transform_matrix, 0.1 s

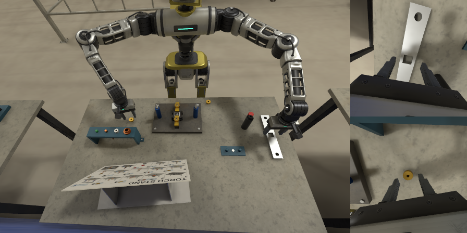R 429 -329 45, 0 0 -100, 25 -97 0, 50. L 528 443 45, 0 0 -100, 0 -100 0, 66. Base. Camera 915 9 800, -54 -8 -84, -4 100 -7
right matrix: 0.967 0.253 -0.001 0.429 0.253 -0.967 0.002 -0.329 -0.001 -0.002 -1.000 0.045; gripper: 0.050
left matrix: 1.000 -0.002 0.000 0.528 -0.002 -1.000 0.003 0.443 0.000 -0.003 -1.000 0.045; gripper: 0.066
base: 0.000 0.000 0.000

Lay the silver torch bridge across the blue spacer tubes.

left matrix: 1.000 -0.003 0.000 0.528 -0.003 -1.000 0.003 0.444 0.000 -0.003 -1.000 0.030
